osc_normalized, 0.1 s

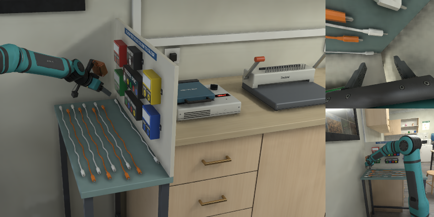R 834 156 63, 76 0 -65, 0 100 0, 70. Base. Camera -421 -1255 797, 71 58 -40, 65 -76 3

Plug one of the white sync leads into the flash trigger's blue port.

[-0.002, 0.000, 0.003, 0.000, 0.000, 0.000, -0.27, 0.000, 0.000, 0.000]
